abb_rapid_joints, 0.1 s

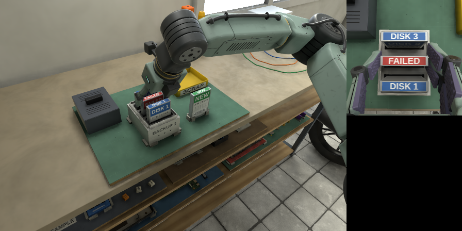R joints 56 106 -74 117 80 -92 -98, 748 0 123, 49 -17 -86, -33 -94 0, 70. Torso joints 576. Camera 423 350 483, 43 -60 -67, -80 -60 3
MoveAbsJ [56.2,105.8,-74.1,117.4,80.4,-92.1,-98.5], vmax, fine, tool0;
g_MoveTo 69.5;
Set_torso [575.8];

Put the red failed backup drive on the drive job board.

MoveAbsJ [56.2,106.0,-73.7,117.3,80.7,-92.2,-98.6], vmax, fine, tool0;
g_MoveTo 51.6;
